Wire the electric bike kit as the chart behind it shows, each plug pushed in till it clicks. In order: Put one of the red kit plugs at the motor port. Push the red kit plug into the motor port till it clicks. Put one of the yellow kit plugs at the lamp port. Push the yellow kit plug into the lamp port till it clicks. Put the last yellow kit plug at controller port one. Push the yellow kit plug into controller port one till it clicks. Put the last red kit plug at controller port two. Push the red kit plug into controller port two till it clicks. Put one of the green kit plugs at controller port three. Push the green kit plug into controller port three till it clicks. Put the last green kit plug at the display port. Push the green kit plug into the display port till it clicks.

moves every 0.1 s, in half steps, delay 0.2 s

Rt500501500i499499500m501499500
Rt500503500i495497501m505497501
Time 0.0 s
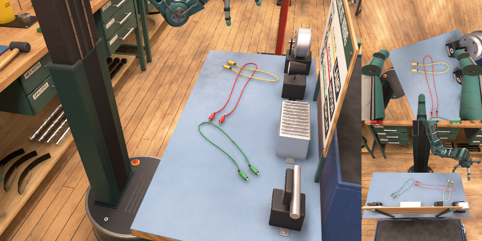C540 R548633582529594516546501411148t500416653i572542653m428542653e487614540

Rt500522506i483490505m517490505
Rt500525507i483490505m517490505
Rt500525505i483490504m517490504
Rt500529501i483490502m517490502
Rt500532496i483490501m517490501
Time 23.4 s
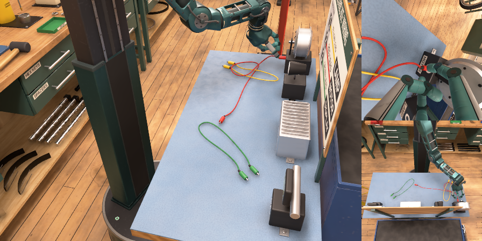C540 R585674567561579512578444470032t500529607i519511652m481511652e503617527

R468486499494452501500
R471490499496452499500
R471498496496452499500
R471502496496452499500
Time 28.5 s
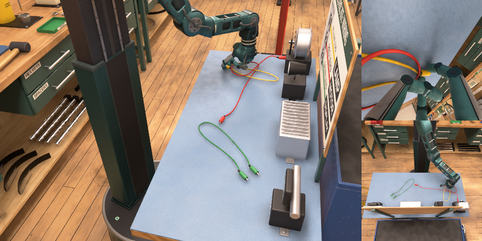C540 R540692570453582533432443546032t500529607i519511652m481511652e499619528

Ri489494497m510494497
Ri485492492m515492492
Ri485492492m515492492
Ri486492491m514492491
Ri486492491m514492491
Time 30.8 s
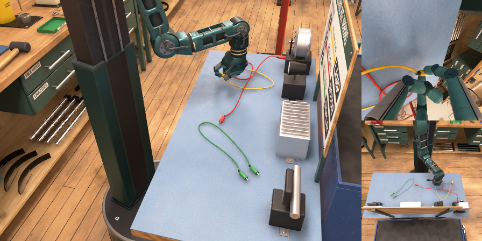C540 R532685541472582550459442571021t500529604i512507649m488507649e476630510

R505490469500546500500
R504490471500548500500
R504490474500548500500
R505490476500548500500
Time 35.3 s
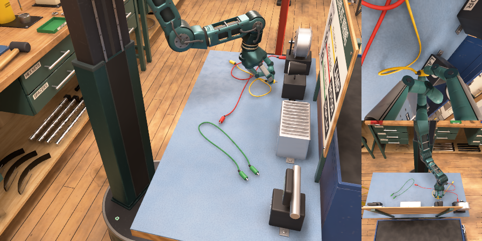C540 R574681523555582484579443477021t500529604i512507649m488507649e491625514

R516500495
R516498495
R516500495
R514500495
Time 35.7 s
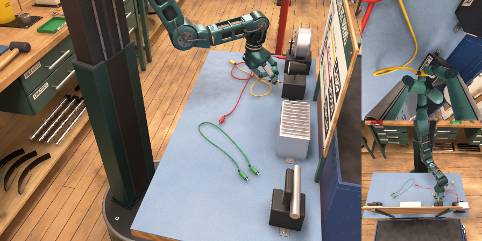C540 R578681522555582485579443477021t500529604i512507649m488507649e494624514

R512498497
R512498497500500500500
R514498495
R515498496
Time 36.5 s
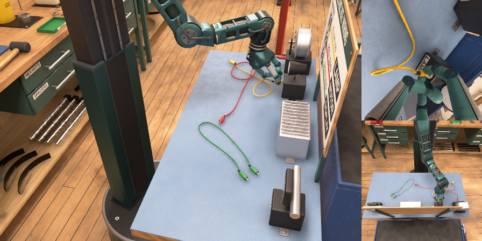C540 R580681522554583485579444477021t500529603i512507649m488507649e498622514

R510498497t500500501
R506500499
R504500498t500501502
hold
hold
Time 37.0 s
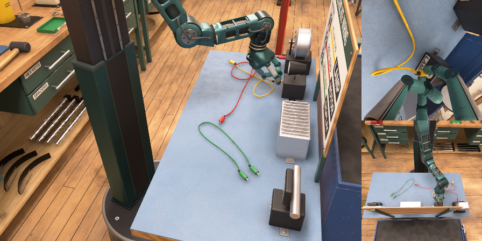C540 R580681522555582485579443477021t500529604i512507649m488507649e497623514

Rt500500501i507504499m493504499
Rt500500498
Rt500499498i507504499m493504499
Ri507504501m492504501
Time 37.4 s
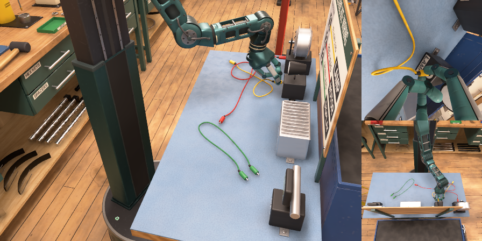C540 R580681521555582485579443477024t500529606i514508648m486508648e497622514

Ri503502503m497502503
Ri499500503m501499503
Rt500501501
Ri498499502m502499502
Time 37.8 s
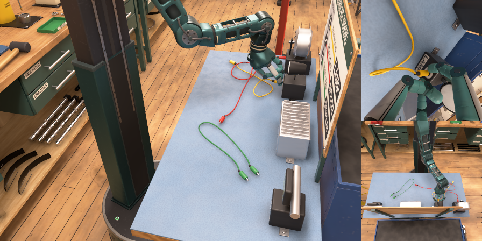C540 R580681521555582485579443477035t500528603i521512650m479512650e497622514

Rt500501502
Rt500500502
hold
Rt500500501
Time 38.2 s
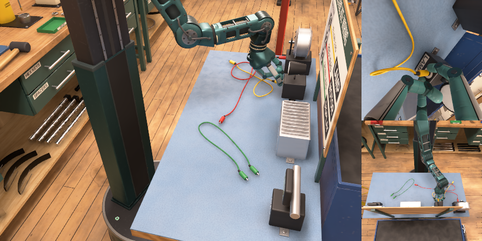C540 R580681521555582485579443477032t500529606i519511652m481511652e497622514

R499500502
R495500504
R488500503
R479500505
R475500507
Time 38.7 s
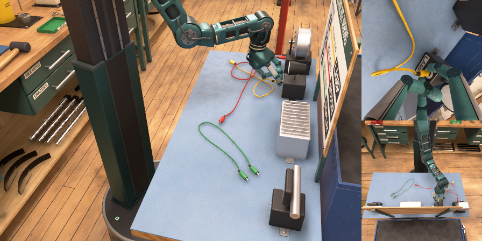C540 R579681522555582485579443477032t500529607i519511652m481511652e496623514

R480500507
R485502504
hold
R500500500499498502500
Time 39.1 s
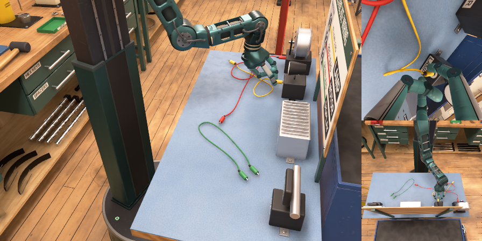C540 R575681523555582485579443477032t500530607i519511652m481511652e492625514

hold
R500500500500500500500
Ri493496501m507496501
Ri485491492m515491492
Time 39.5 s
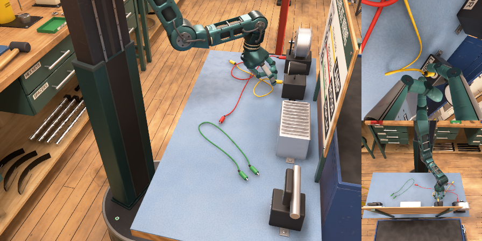C540 R575681523555582485579443478032t500529607i519511652m481511652e492625514

Ri485491492m515491492
Ri486492491m514492491
Ri486492490m514492490
hold
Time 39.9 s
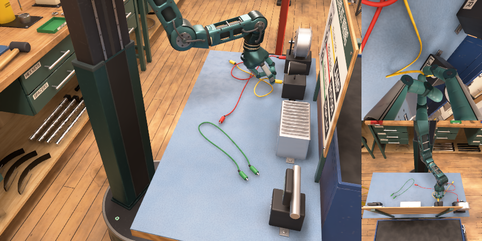C540 R575681523555582485579443478018t500529607i509505649m491505649e492625514

Rt500500498
Rt500499497i487493491
hold
hold
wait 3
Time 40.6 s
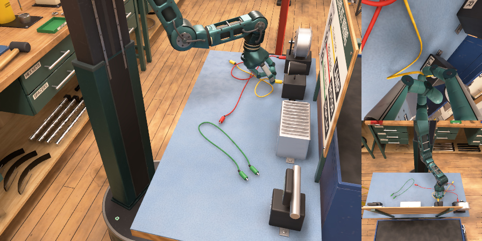C540 R575681523555582485579443478017t500528604i509505649m491505648e492625514

R506502499
R512504497
R520502497
R526498494500500497500
R530496492t500500499
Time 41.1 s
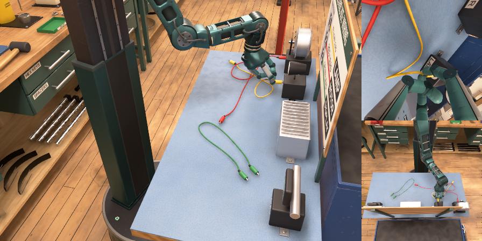C540 R575682523554583485580444478016t500528604i509505648m491505648e494624514

R533496492
R530498492
Rt500500501
R524496495
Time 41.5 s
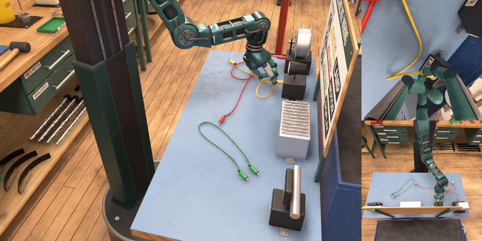C540 R577682522554583485580444478016t500528603i509505647m491505647e496623514

R517498497t500501502
R508498499
R503498500
hold
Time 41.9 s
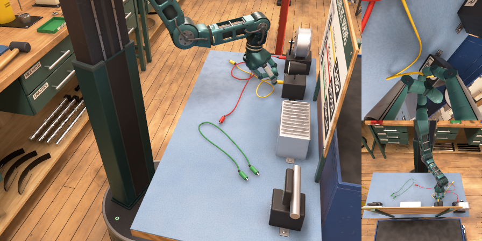C540 R576682522555582484579443478017t500529605i509505647m491505647e495624514

Rt500499499
Rt500499498
hold
Ri503502498m498501498
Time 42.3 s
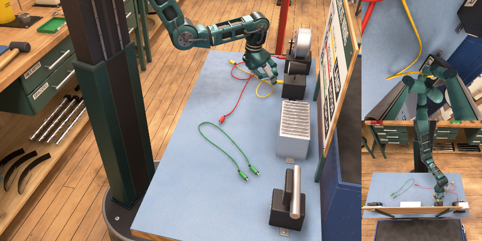C540 R576682523555582484579443478017t500529604i509505648m491505647e494624514

Ri507504499m493504499
Rt500501501i507504499
Rt500501502i507504499m493504499
R500500500t500501502i507504500m492505500
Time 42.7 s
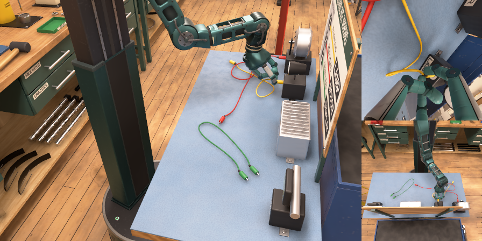C540 R577682522555582484579443478024t500529603i514508646m486508646e494624514

Rt500500502i504502503m495503503
Ri499499503m501500503
Rt500499498m504498502
Ri498499502m503498502
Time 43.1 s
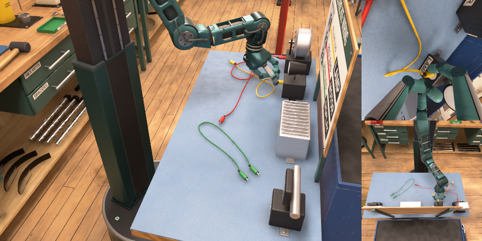C540 R577682523555582484579443478034t500529606i520511649m480512648e494624514

Ri500500503m500500503
Rm499501503
hold
Rt500501501i500500501
R497498500
R493482502t500501502
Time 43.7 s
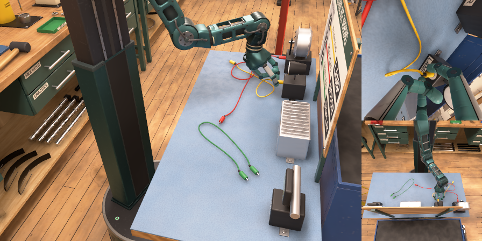C540 R577682522555582484579443478031t500529604i518511652m481511652e494624514

R486464505500498500500t500500502
R474452506500486500500
R461452506500474497500
R456464510500462493500
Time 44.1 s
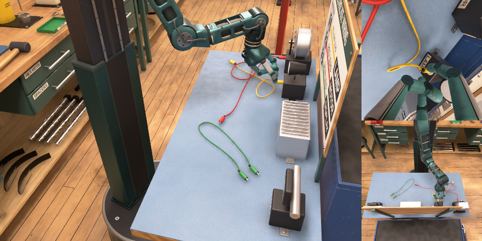C540 R574676523556582487580442481032t500529606i519511652m481511652e491625514

R458476517501454488500
R466488522500452490500
R474496526498452493500
R482502529497452498500
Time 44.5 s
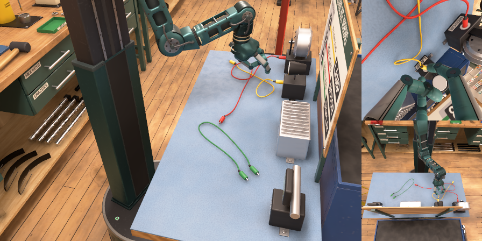C540 R565670527562578506578437506032t500529607i519511652m481511652e480629512

R484506528497450500500
R488506526496450502500
R488504526496452502500
R488502526496452502500
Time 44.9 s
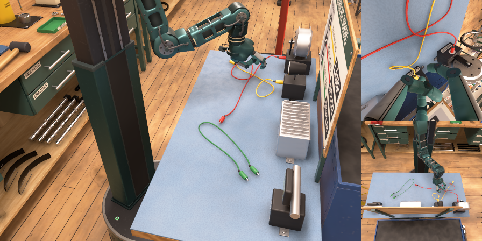C540 R561670534557578527570437535032t500529606i519511652m481511652e478629511

R488504526496452505500
R491504526496452505500
R494502525496450505500
R493502527498450506500
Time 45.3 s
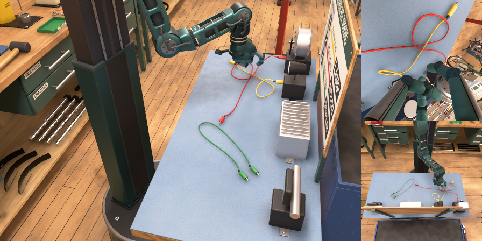C540 R558671540542580543554440559032t500529607i519511652m481511652e481629512

R491502526498452506500
R491502526498452503500
R493504527499452502500
R493504530500452500500
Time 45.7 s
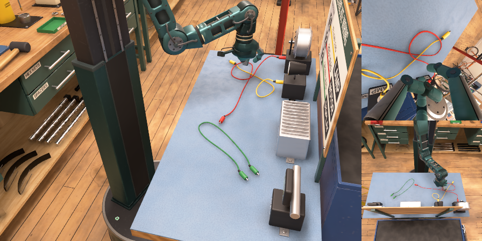C540 R556672546521582553531443576032t500529606i519511652m481511652e486627514

R492502529500452500500
R493502530500452500500
R492504531500450500500
R492504531500452500500
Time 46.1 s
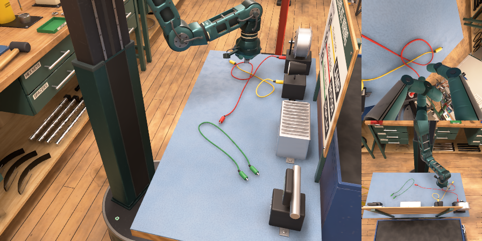C540 R554673552501582557501443582032t500529606i519511652m481511652e491625516

R491504533500452500500
R491504536500452500500
R492506539501452498500
R489508539500452500500
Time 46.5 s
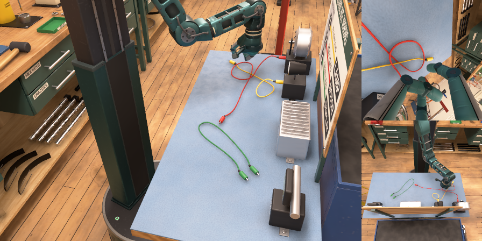C540 R551674559480582553472443577032t500529606i519511652m481511652e496622520

R488508541500452500500
R487508542500454500500
R485510544500456500500
R486510539500464500500
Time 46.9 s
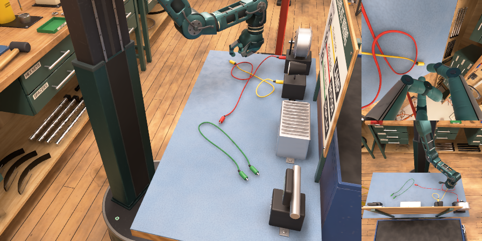C540 R548675568462582543447443562032t500529606i519511652m481511652e501619526

R490508535501472498500
R491508526501480498500
R491506519500486500500
R496502509
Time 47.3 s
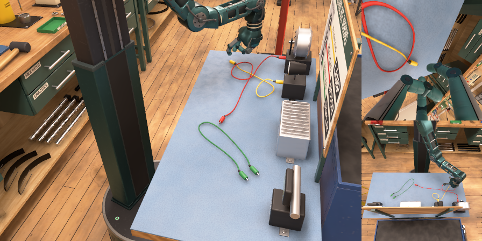C540 R545677575453582533434443548032t500529607i519511652m481511652e503615532

hold
R500500500
hold
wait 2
R502508501500506500500
